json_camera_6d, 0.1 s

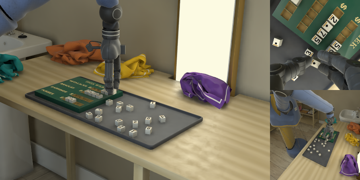R -85 -12 1588, -2 94 35, 9 -35 93, 11, tips 0 -18 177, 15 14 177, -15 18 178. Base. Camera 629, 2 -93 -36
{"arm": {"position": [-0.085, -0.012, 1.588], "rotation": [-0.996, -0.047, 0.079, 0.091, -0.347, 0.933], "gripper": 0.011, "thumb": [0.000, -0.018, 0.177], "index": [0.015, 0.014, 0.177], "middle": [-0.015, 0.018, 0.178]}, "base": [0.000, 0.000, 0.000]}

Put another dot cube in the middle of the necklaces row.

{"arm": {"position": [-0.114, -0.026, 1.628], "rotation": [-0.977, -0.099, 0.189, 0.212, -0.346, 0.914], "gripper": 0.000, "thumb": [0.000, -0.014, 0.175], "index": [0.015, 0.014, 0.177], "middle": [-0.015, 0.013, 0.177]}, "base": [0.000, 0.000, 0.000]}
